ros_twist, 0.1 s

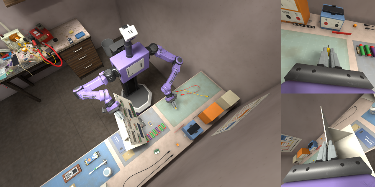R 485 -370 390, 81 9 -58, -27 -82 -50, 7. L 609 107 93, 79 -3 -61, -4 -100 0, 10. Base. Camera 814 -382 1363, -37 22 -90, 59 80 -5

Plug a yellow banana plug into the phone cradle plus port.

right_twist: {linear: {x: 0.000, y: 0.000, z: 0.000}, angular: {x: 0.00, y: 0.00, z: 0.00}}
right_gripper: {position: 0.000}
left_twist: {linear: {x: 0.217, y: 0.041, z: -0.005}, angular: {x: 0.08, y: 0.07, z: 0.05}}
left_gripper: {position: 0.000}
cmd_vel: {linear: {x: 0.000, y: 0.000}, angular: {z: 0.00}}
